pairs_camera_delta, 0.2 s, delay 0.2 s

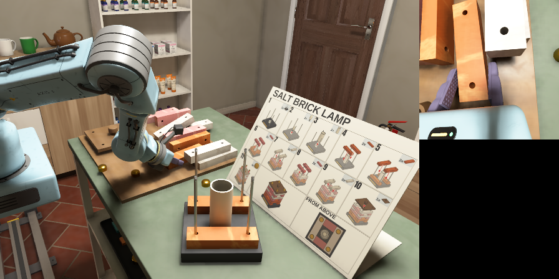R -95 69 985, 58 32 75, 66 36 -66, 48. Base. Camera 544, 2 -89 -46

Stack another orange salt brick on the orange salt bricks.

position x=-2 y=-1 z=+1 rotation rx=+0.0 ry=+0.4 rz=+0.2 grip=-16 | base forward=+0 left=+0 turn_left=+0.0
